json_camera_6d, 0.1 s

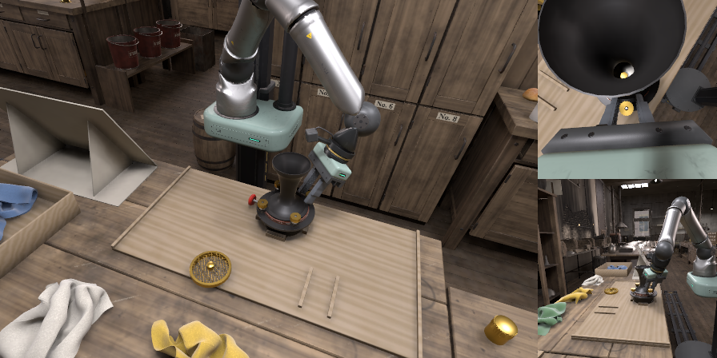R 95 38 794, -49 76 44, -28 -61 74, 30. Camera 610, 6 -78 -62
{"arm": {"position": [0.095, 0.038, 0.794], "rotation": [-0.824, -0.238, -0.514, -0.284, -0.611, 0.739], "gripper": 0.030}}

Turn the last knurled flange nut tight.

{"arm": {"position": [0.094, 0.042, 0.789], "rotation": [-0.824, -0.238, -0.515, -0.284, -0.612, 0.738], "gripper": 0.030}}
